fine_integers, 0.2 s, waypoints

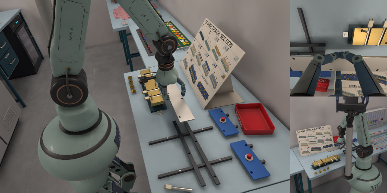R 337 32 114, -1 1 -100, 49 87 1, 35, tips 0 -5 145, 5 3 145, -57 32 148. Base. Camera 179 -620 677, 7 77 -63, 97 -20 -13
33742,3217,11390,-7987,-30232,-154,3494,0,-502,14456,490,341,14539,-5695,3219,14796,0,0,0

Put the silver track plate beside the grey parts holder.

36350,-6718,9711,-8017,-30353,-108,2077,0,1581,13063,-2284,-1333,12052,-2108,1181,14474,17,3,3
